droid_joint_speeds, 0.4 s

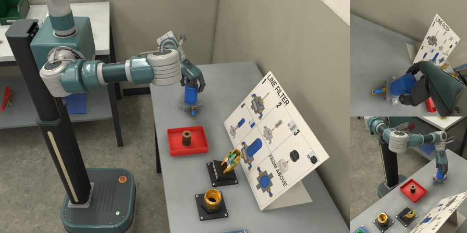R joints 101 6 -108 102 -114 91 -56, 504 91 113, 0 0 -100, 90 -43 0, 62, tips 15 8 124, 24 85 126, 6 85 126, -10 40 66, -22 39 59. Torso joints 729. Base. Camera 425 -958 968, 1 71 -70, 100 0 1

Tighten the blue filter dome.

[0.07, 0.60, -0.14, 0.32, -0.30, -1.43, -1.90, 0.36, 0.000, 0.000, 0.000, 0.000, 0.000, 0.000, 0.000, 0.000, 0.000, 0.000, 0.000, 0.000, 0.000, 0.000, 0.000, 0.000, 0.000, 0.000, 0.000]
